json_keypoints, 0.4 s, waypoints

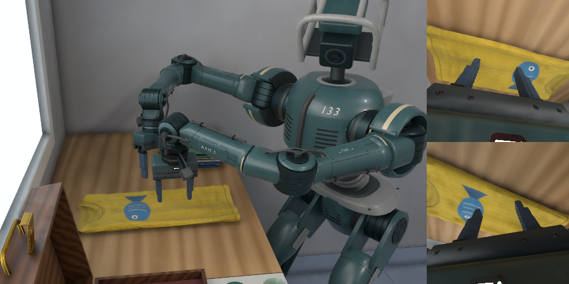R 415 -305 89, 8 14 -99, -99 -11 -10, 64. L 454 -151 92, -10 -16 -98, 88 -47 -1, 66. Base. Camera 1071 750 716, -58 -71 -40, -78 63 2
{"right": {"points": [404.8, -322.2, 207.2, 456.1, -300.9, 93.0, 373.5, -309.9, 84.7]}, "left": {"points": [465.5, -131.7, 210.1, 491.7, -171.1, 91.7, 415.7, -130.3, 92.8]}, "base": [0.0, 0.0, 0.000]}

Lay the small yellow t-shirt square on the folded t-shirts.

{"right": {"points": [399.1, -325.7, 205.9, 451.8, -303.8, 91.8, 365.9, -310.2, 83.7]}, "left": {"points": [469.9, -138.2, 209.5, 496.6, -179.6, 91.9, 422.9, -134.9, 91.0]}, "base": [0.0, 0.1, 0.000]}
